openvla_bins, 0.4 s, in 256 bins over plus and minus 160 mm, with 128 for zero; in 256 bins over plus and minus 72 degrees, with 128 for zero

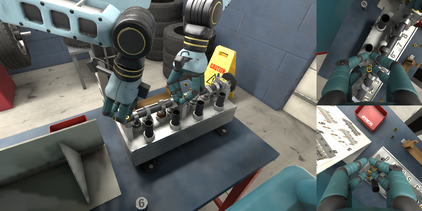R -99 20 452, -27 65 71, 32 -63 71, 2, tips 19 -11 130, 19 7 129, -19 13 131, -19 -13 131. L 70 -24 504, -15 88 45, -84 -36 41, 1, tips 19 9 130, 19 -8 129, -19 -13 131, -19 13 131. Base. Camera 509, 0 -75 -66

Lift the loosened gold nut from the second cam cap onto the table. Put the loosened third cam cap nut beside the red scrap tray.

131 135 120 128 68 74 0 128 135 126 128 118 123 128 118 123 128 138 123 137 128 128 128 68 74 0 128 122 126 128 137 124 128 137 124 128 119 124 128 128 128
